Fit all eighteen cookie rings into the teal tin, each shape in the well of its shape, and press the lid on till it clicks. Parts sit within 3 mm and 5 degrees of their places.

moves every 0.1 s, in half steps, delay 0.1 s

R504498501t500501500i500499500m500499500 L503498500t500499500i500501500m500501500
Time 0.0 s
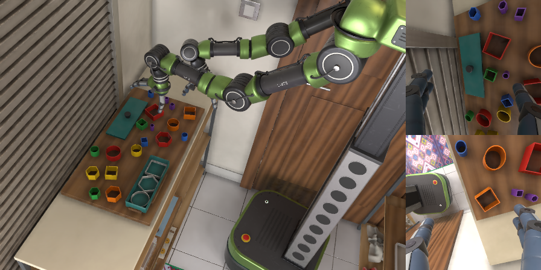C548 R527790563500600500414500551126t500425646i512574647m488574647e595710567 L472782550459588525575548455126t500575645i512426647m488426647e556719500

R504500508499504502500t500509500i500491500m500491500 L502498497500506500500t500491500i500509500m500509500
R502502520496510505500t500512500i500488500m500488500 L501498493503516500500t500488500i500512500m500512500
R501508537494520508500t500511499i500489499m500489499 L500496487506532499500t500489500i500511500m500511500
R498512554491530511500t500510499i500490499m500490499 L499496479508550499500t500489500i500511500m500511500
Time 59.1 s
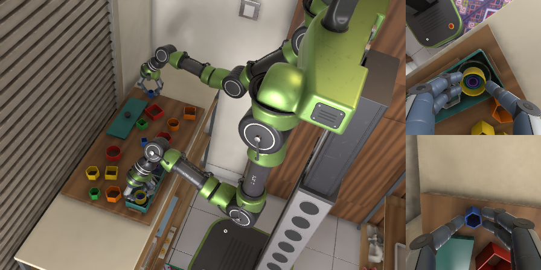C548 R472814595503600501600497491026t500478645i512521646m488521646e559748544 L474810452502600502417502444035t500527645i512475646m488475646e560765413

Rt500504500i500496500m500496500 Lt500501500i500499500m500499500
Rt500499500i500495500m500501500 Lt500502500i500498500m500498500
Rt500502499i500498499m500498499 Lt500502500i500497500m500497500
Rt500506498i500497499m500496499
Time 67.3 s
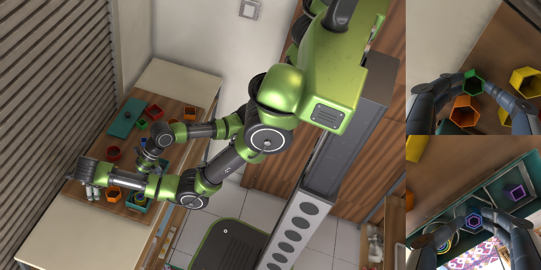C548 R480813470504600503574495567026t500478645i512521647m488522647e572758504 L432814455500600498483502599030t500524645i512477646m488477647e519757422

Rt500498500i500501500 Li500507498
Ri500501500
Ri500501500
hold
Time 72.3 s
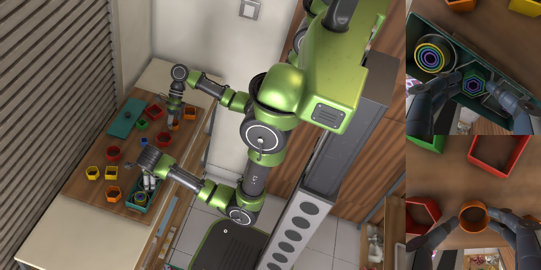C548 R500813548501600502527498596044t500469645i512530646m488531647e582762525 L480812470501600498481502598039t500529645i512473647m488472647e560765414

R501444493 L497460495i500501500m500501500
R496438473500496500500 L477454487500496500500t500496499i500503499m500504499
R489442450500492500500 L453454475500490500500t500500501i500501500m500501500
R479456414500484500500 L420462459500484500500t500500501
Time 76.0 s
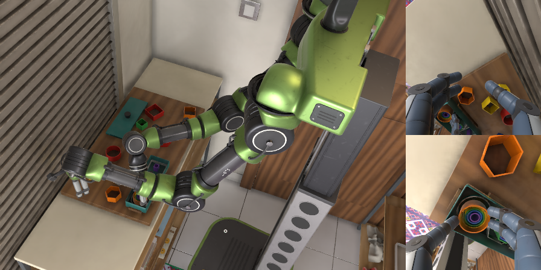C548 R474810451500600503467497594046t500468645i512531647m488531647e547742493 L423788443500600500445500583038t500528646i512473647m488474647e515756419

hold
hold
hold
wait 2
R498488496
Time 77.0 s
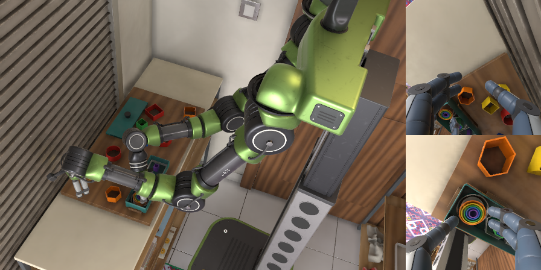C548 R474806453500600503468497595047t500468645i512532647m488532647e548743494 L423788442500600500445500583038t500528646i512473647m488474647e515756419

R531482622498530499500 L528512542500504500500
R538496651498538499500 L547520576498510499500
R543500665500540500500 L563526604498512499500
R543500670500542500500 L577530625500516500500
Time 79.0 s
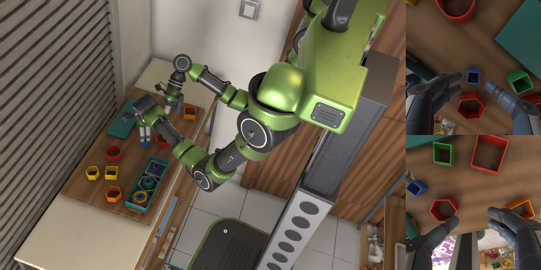C548 R498797544501600500544500590046t500468645i512531647m488531647e582762524 L471806521501600497476503597038t500528646i512473647m488473647e533759440

L502512497
L504522495
L504534495502502501500
L502536497t500495500i500504500m500504500
L501536496t500494500i500505500m500505500
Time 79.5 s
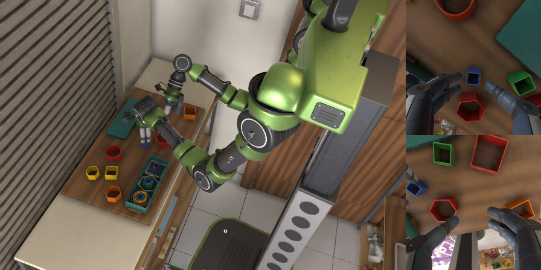C548 R498797544501600500544500590046t500468645i512531647m488531647e582762524 L471808521501600498476502597038t500528646i512473647m488473647e533759440

L501530496500500500500t500494500i500505500m500505500
L501520496t500494500i500505500m500505500
Lt500494500i500505500m500505500
Lt500494500i500505500m500505500
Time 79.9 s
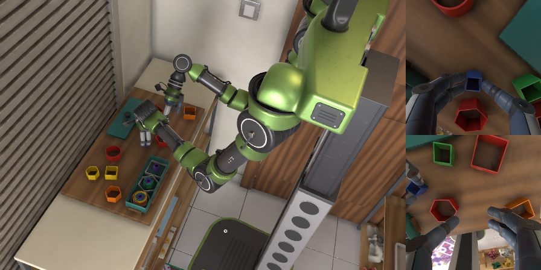C548 R498797544501600500544500590046t500468645i512531647m488531647e581762524 L471813521501600498476502597026t500521646i512478647m488479647e534759439

Lt500497498i500502499m500502499
Lt500494497i500504498m500505498
Lt500491496i500506498m500507497
hold
Li500507498
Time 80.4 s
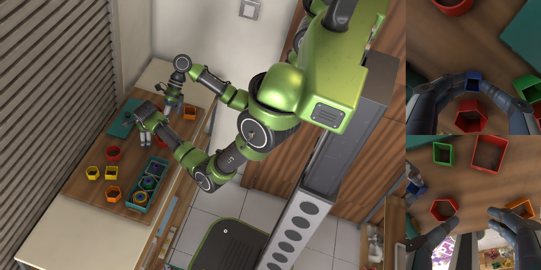C548 R498798544501600500544500590046t500468645i512531647m488531647e581762524 L471813521501600498476502597022t500519645i512480646m488480646e534759439

L501496496
L501484496
L500468497
L500452497
L506444487500504500500
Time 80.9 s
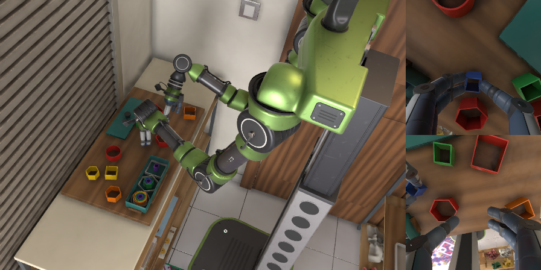C548 R498797544501600500544500590046t500468645i512531647m488531647e581762524 L471811521501600498476502597022t500519645i512480646m488480646e534759439

L515440468500514500500
R490502497502502501500 L531450435500530500500
R471508498502506501500 L546464401500548500500
R443516498503512500500 L557482374500562500500
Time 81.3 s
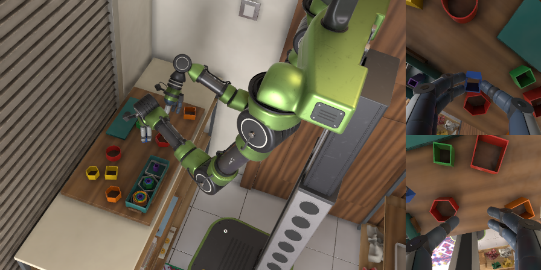C548 R498798544501600500544500590046t500468645i512531647m488531647e581762524 L473802517500600498482502598022t500519645i512480646m488480646e535760437

R409524499503518500500 L564494359498568499500
R383528499503524500500 L561510369498564499500
R368526502503526500500 L552524390498554499500
R378524502502524501500 L535530423498538499500
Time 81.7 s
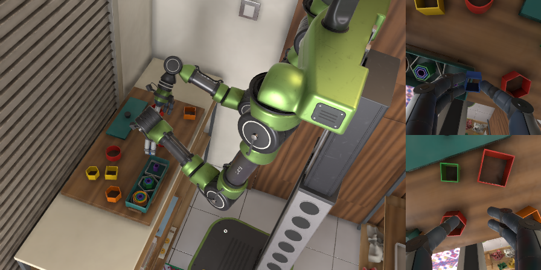C548 R486801544501600501551498586046t500468645i512531647m488531647e573759526 L482800497499600498516502599022t500519645i512480646m488480646e544764425

R398526503503520502500 L521522455498522499500
R430526501503516502500 L509512479
hold
R484508498
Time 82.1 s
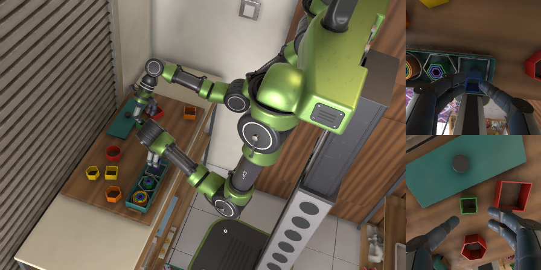C548 R468805545502600502561497579046t500468645i512531647m488531647e559752529 L487803488499600497532503595022t500519645i512480646m488480646e550765421

hold
hold
hold
R500512497 L498506499499502502500
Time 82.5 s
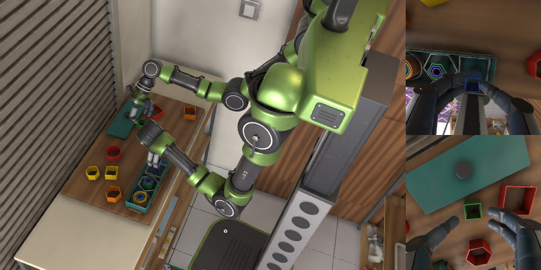C548 R466806545501600503563497578046t500468645i512531647m488531647e558751529 L487804488499600497533503595022t500519645i512480646m488480646e550765421

R500522497498500499500 L497512500
R500532497 L497522500
R501536498t500504500i500496500m500496500 L498530499
R501536498t500505500i500495500m500495500 L500534497
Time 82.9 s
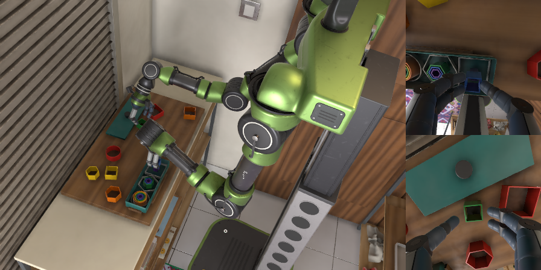C548 R466808545502600502563497578046t500468645i512531647m488531647e558751529 L486805488498600497533504594022t500519645i512480646m488480646e549765421

R501530498t500505500i500495500m500495500 L501534496
R500520497t500505500i500495500m500495500 L501530496
R500510497t500505500i500495500m500495500 L501524496t500494498i500505498m500505498
Rt500505500i500495500m500495500 L500516497t500498500i500502500m500502500
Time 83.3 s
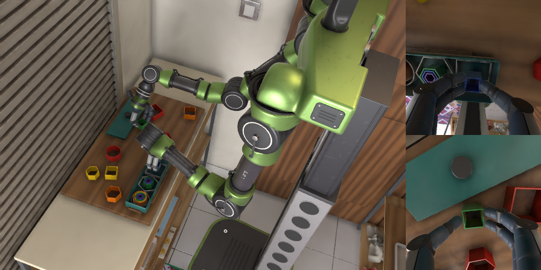C548 R466813545502600502563498578034t500474645i512525647m488525647e557751529 L486810488498600497533504594022t500519645i512480646m488480646e550765420

Rt500501500i500499500m500499500 L500510497t500501500i500499500m500499500
Rt500504499i500497499m500496499 Lt500502500i500498500m500498500
Rt500508497i500494498m500494498 Lt500502500i500498500m500498500
Ri500493498m500493498 Li500498500
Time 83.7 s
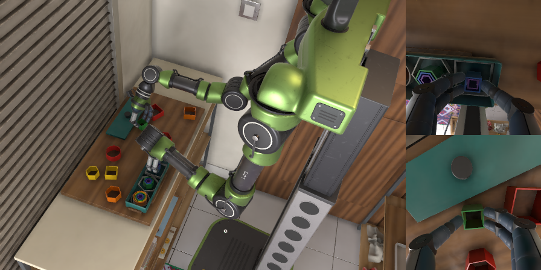C548 R466813545502600502563498578032t500475646i512524647m488524647e557751529 L486812488498600497533504594025t500521646i512478647m488479647e550765420

Rt500509497i500493498m500492498 Lt500502500i500499500
Li500501500
Li500501500
Ri500493498 Lt500501500
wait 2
L501494496
R501500498 L501486496
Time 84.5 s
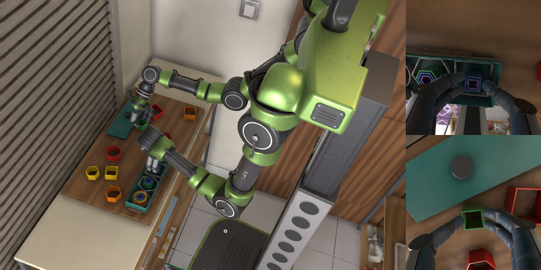C548 R466813545502600502563498578030t500476645i512524646m488524647e557751529 L486812488498600497533504594029t500523646i512478646m488478647e550765420

R501490498 L500476497
R501476498 L495468496t500504500i500496500m500496500
R500458497 L479460494500496500500t500512500i500487500m500488500
R502444494 L457456486500490500500t500512500m500488500
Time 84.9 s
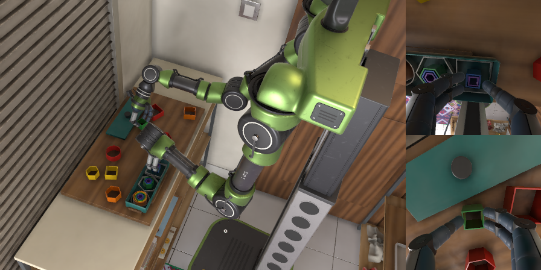C548 R466812545502600502563498578030t500476645i512524646m488524647e558751529 L486809488498600497533504594030t500524646i512477647m488477647e550765420

R509440476500496500500 L425468479500482500500
R519442451500492500500 L399482473500476500500
R529456416500484500500 L376494470503470500500
R540472386500480500500 L363498467503468500500
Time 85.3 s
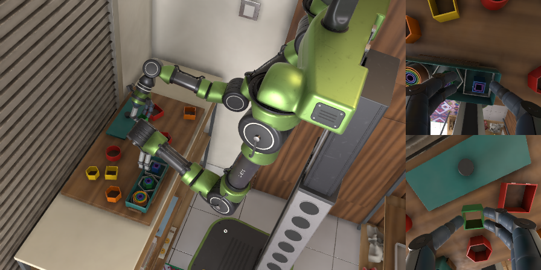C548 R467803543501600502562498579030t500476645i512524646m488524647e559752528 L477803486498600497526504596053t500536646i512465647m488465647e544764423

R547488364500476500500 L361500466503466500500
R554496352500474500500 L368502466502468501500
R557500346501472498500 L390514471502472501500
R558502344501472498500 L413524477500480500500
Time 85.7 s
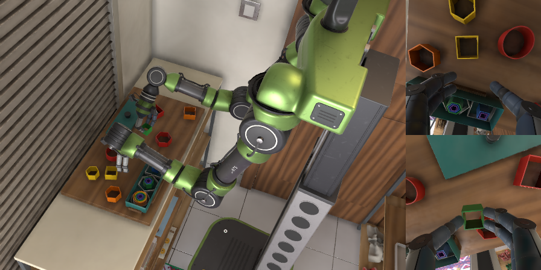C548 R473799524501600502552498585030t500476645i512524646m488524647e565756521 L455803482500600498508502600054t500536646i512465647m488465647e531761427

R557502348500474500500 L447524483500488500500
R552506357500476500500
R545518380500480500500 L491506495
R535528405498482499500 L498502496500498503500
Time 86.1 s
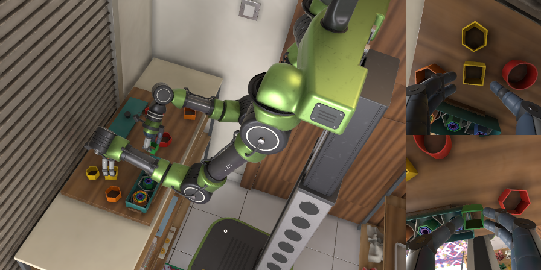C548 R482800500500600503539497592030t500476645i512524646m488524647e572759514 L444806479501600498499502600054t500536646i512465647m488465647e523758428

R523528439 L500502497
R511518467498494499500
hold
hold
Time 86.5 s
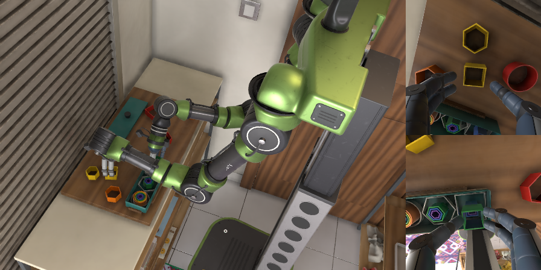C548 R486803488501600503532497595030t500476645i512524646m488524647e575760511 L444806479500600498498502600054t500536646i512465647m488465647e523758428

hold
R500506497 L501510498
R498512496 L501520498501502498500
R498520496501502498500 L500532500
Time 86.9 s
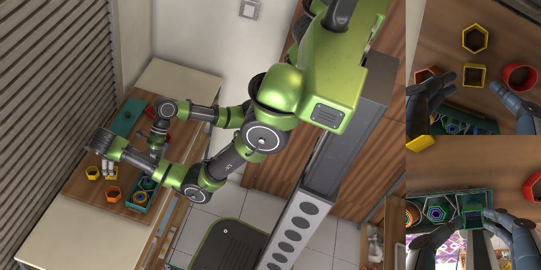C548 R486804488501600503532497595030t500476645i512524646m488524647e575760511 L444806479500600498498502600054t500536646i512465647m488465647e523758428

R498526499 L500538500t500496500i500504500m500504500
R500532497 L500536497t500495500i500505500m500505500
R500532497500500500500 L500530497t500495500i500505500m500505500
R500530497 L501520496t500495500i500505500m500505500
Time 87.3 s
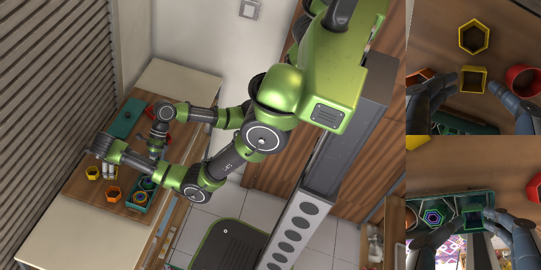C548 R486807488501600503532497595030t500476645i512524646m488524647e575760511 L444812479500600498499502600047t500533646i512468647m488468647e523758429

R501524498t500506499i500495499m500494499 Lt500495500i500505500m500505500
R501516498t500502500i500498500m500498500 Lt500495500i500505500m500505500
Rt500499500i500501500m500501500 Lt500499500i500501500m500501500
Rt500498500i500502500m500502500 Lt500495498i500503499m500503499
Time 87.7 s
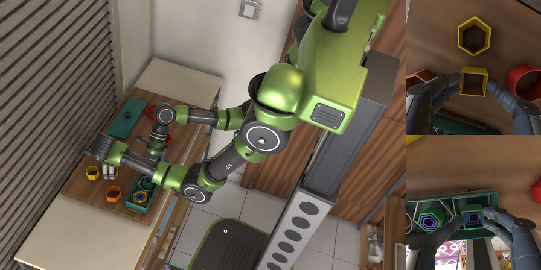C548 R486811488501600503532497595032t500475645i512524647m488524647e575760511 L444813479500600499499501600040t500529646i512472647m488472647e523758428

Ri500502500m500502500 Lt500492498i500505499m500506499
Lt500490497i500507498m500507498
Rm500502500 L501502498t500491498
Rt500499500i500501500 Lm500507498
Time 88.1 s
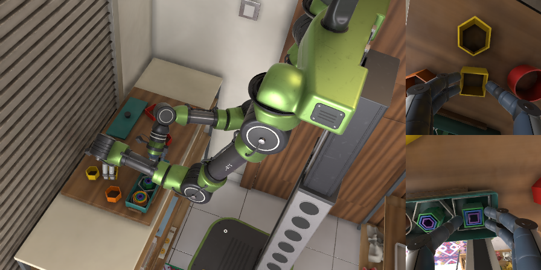C548 R486811488501600503532497595035t500474645i512526647m488526647e575760511 L444813479500600498499502600039t500528645i512472646m488472647e523758428

hold
Rt500499500
Rt500499500
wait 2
R500484497 L500490497
R502468501500502500500t500496500i500504500m500504500 L500476497
R506454518500510500500t500488500i500512500m500512500 L500458497
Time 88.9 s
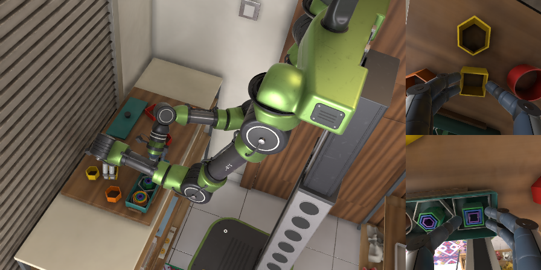C548 R486810488501600503532497595038t500472645i512527647m488527647e575760511 L444813479500600498499502600039t500528645i512472646m488472646e523758428

R518454542500520500500t500488500i500512500 L502446497
R530466575500534500500 L520442501500504500500
R542482605500548500500 L543446506500508500500
R550494627500558500500 L577458513500516500500
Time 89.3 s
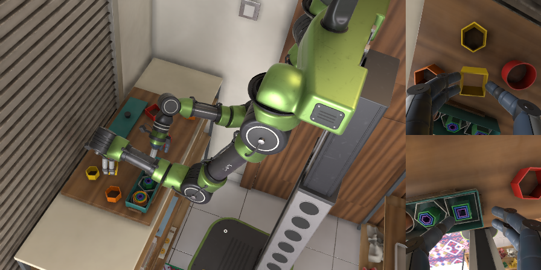C548 R489803495501600502543497590061t500460645i512538647m488538647e578761512 L445804480500600499500501600039t500528645i512472646m488472646e523758428

R556500639502564501500 L603472518500522500500
R556500645502566501500 L625484523500528500500
R558500646502568501500 L634494525500532500500
R558500649502568501500 L637502524501532498500
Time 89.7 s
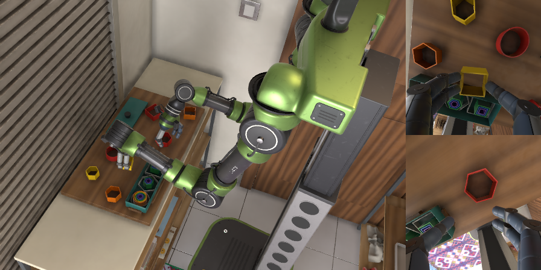C548 R498803518501600501571498570062t500460645i512539647m488539647e590764516 L461799483499600498512502599039t500528645i512472646m488472646e533761427

R558502649503568500500 L632508524500530497500
R558502649503568500500 L612520520500526497500
R556500647501568498500 L587526516500520497500
R556502645501566498500 L553524507501512498500
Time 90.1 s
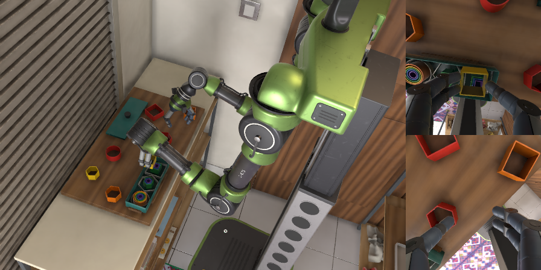C548 R507803541502600501592498539062t500460645i512539647m488539647e600765517 L481801487499600498528502596039t500528645i512472646m488472646e545764423

R552502636502562501500 L527516501
R544514615503554500500
R534524589503542500500
R523524554503526500500
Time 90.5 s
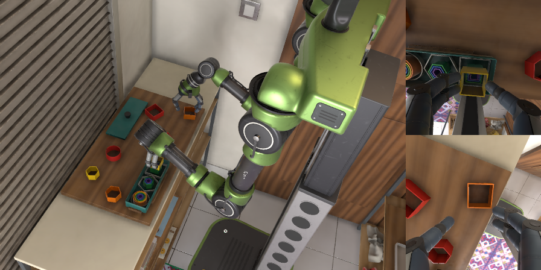C548 R515803562501600500600499507062t500460645i512539647m488539647e602765516 L486803488500600499531501595039t500528645i512472646m488472646e549765421

R512516527 L500502497
hold
hold
hold
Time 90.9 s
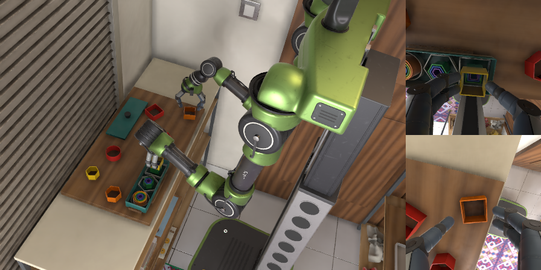C548 R517806568501600500600499499062t500460645i512539647m488539647e603765516 L486803488500600499531501595039t500528645i512472646m488472646e549765421

hold
R502510497 L501506498500502500500
R504520495501502498500 L501512498
R504532495 L501522498499502502500
R502538497t500504500i500496500m500496500 L501530496
R501536496500500500500t500505500i500495500m500495500 L501532496
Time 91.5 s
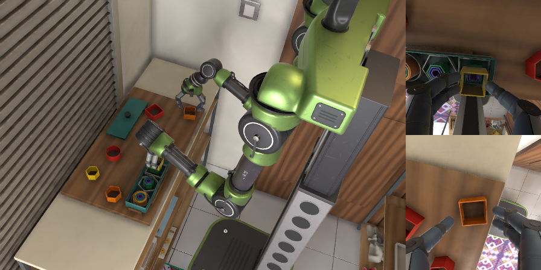C548 R518808568502600501600498499062t500460645i512539647m488539647e603765516 L486804488500600499532501595039t500528645i512472646m488472646e549765421

R501530496t500505500i500495500m500495500 L500528497t500494499i500505499m500505499
Rt500505500i500495500m500494500 L500518497t500498500i500502500m500502500
Rt500505500i500495500m500494500 Lt500501500i500499500m500499500
R501504498t500505500i500495500m500494500 Lt500502500i500498500m500498500
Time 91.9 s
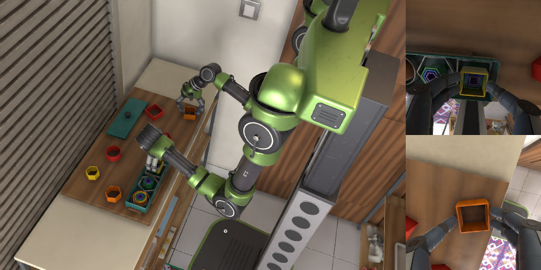C548 R518813568502600500600498499052t500465645i512534647m488534647e604765516 L486809488499600498532502595039t500529645i512472646m488472647e550765420

Rt500501500i500499500m500498500 Lt500502500i500498500m500498500
Rt500504499i500497499m500496499 Li500498500m500498500
Rt500508498i500495499m500494498 Li500499500
Rt500510498i500493499m500493498 Lt500501500
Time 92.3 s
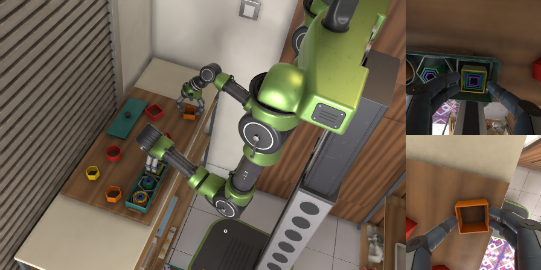C548 R518813568502600500600498499049t500466646i512532647m488532647e604765516 L486809488499600498532502595044t500531645i512470647m488470647e550765420

hold
Ri500493499m500492499 Lt500501500
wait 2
R501490496 L500494497
R501476496 L497482498t500504500i500496500m500496500
R501458496 L478468493500496500500
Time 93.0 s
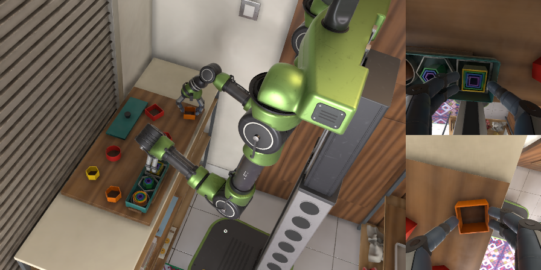C548 R518813568502600500600498499047t500467645i512532647m488531647e604765516 L486809488499600498532502595045t500532645i512469647m488469647e550765420

R498444493500498500500 L453462488500492500500i500496500
R492438475500490500500 L415470481501484498500t500502500
R480442451500480500500 L385484475501480498500
R468456418500464500500 L360496473500474500500
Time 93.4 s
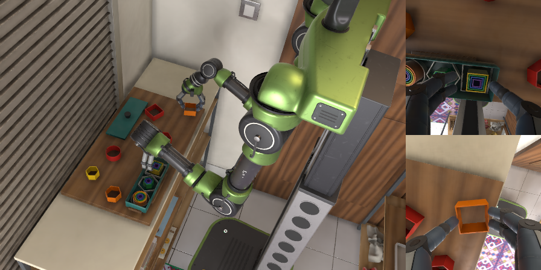C548 R518806567502600500600498500047t500467645i512532647m488531647e603765516 L480803487499600498529502596053t500536645i512465647m488466647e546764422

R458472389501452498500 L347500470500472500500
R451486366501442498500 L341502468499470502500
R446494352498436499500 L340500467500470500500
R446500347498432499500 L344502468500472503500
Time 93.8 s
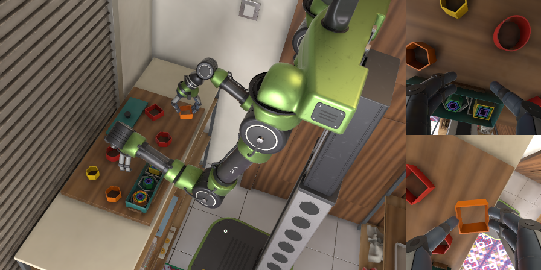C548 R512800553502600502597498522047t500467645i512532647m488531647e602765516 L457803483501600498515502599054t500536645i512465646m488465647e531761428

R444502345498430499500 L353504470502474501500
R443502344497430500500 L376516476500478503500
R443502344497432500500 L403526481499482502500
R443502344497432500500 L440526485499488502500
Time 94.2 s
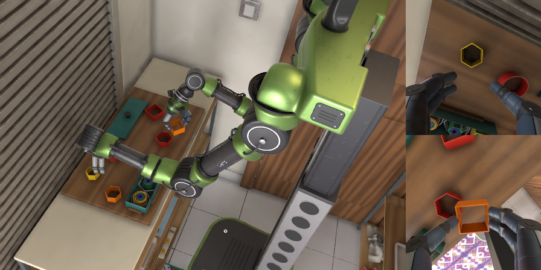C548 R503799529502600503583497556047t500467645i512532647m488531647e596765517 L433803479501600499500501600054t500536645i512465646m488465647e513753431

R444502345497432500500
R447502348497432500500
R448506356497436500500
R456516378500446500500
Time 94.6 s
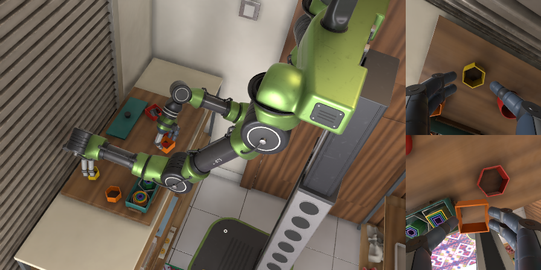C548 R493799505501600503556497583047t500467645i512532647m488531647e585763515 L426806478501600498495502600054t500536645i512465646m488465647e507750431

R466528404500458500500
R479526440499474502500
R491518467497486500500
hold
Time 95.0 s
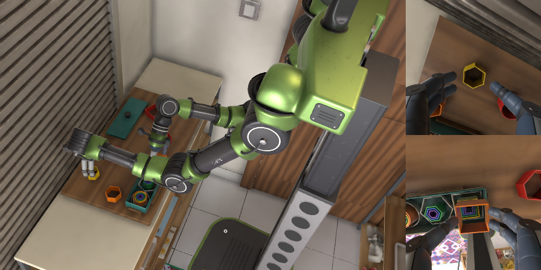C548 R487802489501600503533497594047t500467645i512532647m488531647e576761511 L426807478500600498495502600054t500536645i512465646m488465647e508750431

hold
R500502497
L500502497
R498502499 L500508497
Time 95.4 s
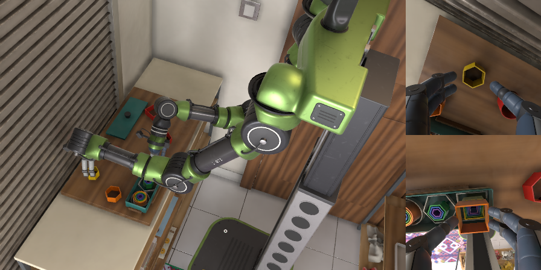C548 R487803487500600502531498595047t500467645i512532647m488531647e575760511 L426806478500600498495502600054t500536645i512465646m488465647e508750431

R497504500 L498516499
R496506502 L500526497
R497508500 L500534497502498501500
R498512499 L500534497t500495500i500505500m500505500
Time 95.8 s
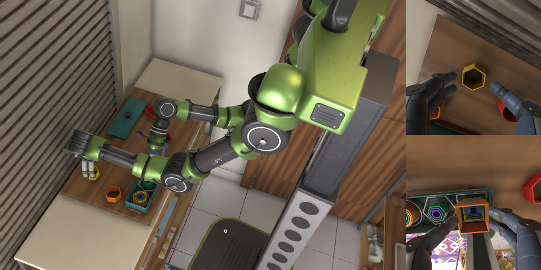C548 R486804488500600502531498595047t500467645i512532647m488531647e575760511 L426809478500600498495502600054t500536645i512465646m488465647e507750431

R501518498 L500532497
R501522498502500501500 L500524497t500495500i500505500m500505500
R501522498 Lt500495500i500505500m500505500
R500516497 Lt500495500i500505500m500505500
